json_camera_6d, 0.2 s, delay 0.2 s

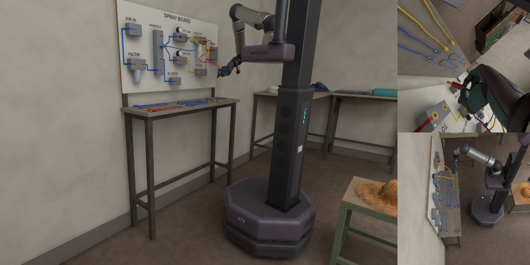R 135 -428 1716, -98 21 5, 11 71 -70, 0, tips 18 36 106, 19 53 107, 7 45 63, -10 42 56, -22 42 51. Base. Camera 996, 2 -97 -25
{"arm": {"position": [0.135, -0.428, 1.716], "rotation": [0.185, 0.673, 0.716, 0.114, 0.709, -0.696], "gripper": 0.000, "thumb": [0.018, 0.036, 0.106], "index": [0.019, 0.053, 0.107], "middle": [0.007, 0.045, 0.063], "ring": [-0.010, 0.042, 0.056], "little": [-0.022, 0.042, 0.051]}, "base": [0.000, 0.000, 0.000]}

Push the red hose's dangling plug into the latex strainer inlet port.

{"arm": {"position": [0.154, -0.485, 1.726], "rotation": [0.017, 0.423, 0.906, 0.240, 0.878, -0.415], "gripper": 0.000, "thumb": [0.018, 0.045, 0.101], "index": [0.021, 0.044, 0.103], "middle": [0.007, 0.045, 0.063], "ring": [-0.010, 0.042, 0.057], "little": [-0.021, 0.042, 0.050]}, "base": [0.000, 0.000, 0.000]}
